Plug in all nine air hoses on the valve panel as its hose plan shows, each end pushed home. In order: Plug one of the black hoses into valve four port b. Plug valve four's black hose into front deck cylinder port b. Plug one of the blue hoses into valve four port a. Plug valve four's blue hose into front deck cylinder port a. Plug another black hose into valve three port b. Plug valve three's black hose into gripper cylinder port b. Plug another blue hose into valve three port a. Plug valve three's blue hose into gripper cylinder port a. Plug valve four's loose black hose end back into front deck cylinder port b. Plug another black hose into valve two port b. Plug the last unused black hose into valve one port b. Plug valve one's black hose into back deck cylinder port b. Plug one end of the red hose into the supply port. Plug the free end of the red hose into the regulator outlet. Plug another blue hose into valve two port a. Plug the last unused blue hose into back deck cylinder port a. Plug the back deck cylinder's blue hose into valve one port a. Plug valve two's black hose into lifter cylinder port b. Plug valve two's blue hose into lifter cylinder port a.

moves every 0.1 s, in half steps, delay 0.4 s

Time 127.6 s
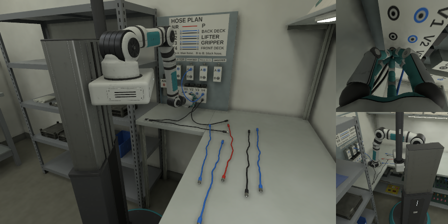C522 R547608580564521574567437460010t500487646i513496646m508511647r492510646l488496646e494497507

R502494507
R502496501r509484490
R500496497
R498496496l499512498
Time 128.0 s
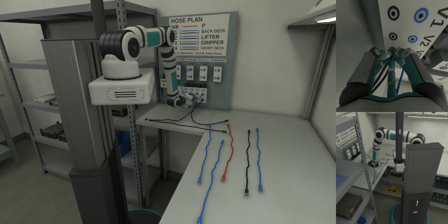C522 R547608580564521574567437460010t500487646i513496646m508511647r492510646l488496646e494497507

R498496496r509484490
R498496496
hold
Rr509485490
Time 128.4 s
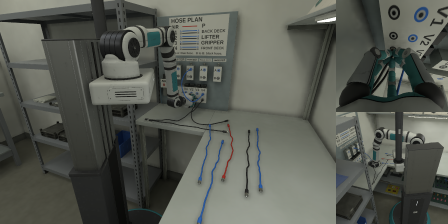C522 R546608579563520575567437460010t500487646i513496646m508511647r492510647l488496647e495497507

Rl499513498
hold
Rr508485490
R497496500t500497500i503499500m502503500r505489491l494512498
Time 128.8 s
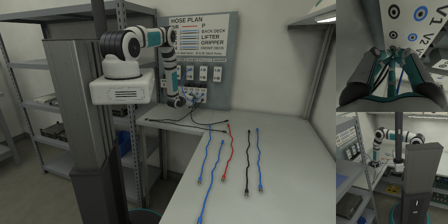C522 R546608578563520575567437460010t500487646i513496646m508511647r493510647l488496647e495497506

R498496503t500493500i507498500m504506500r502492491l490510497
R496494505t500490500i510497500m506508500r499497492l485509497
R495494504t500489500i511496500m507509500r496501493l481506497
R497494500t500489500i511496500m507510500r490511500l481501498
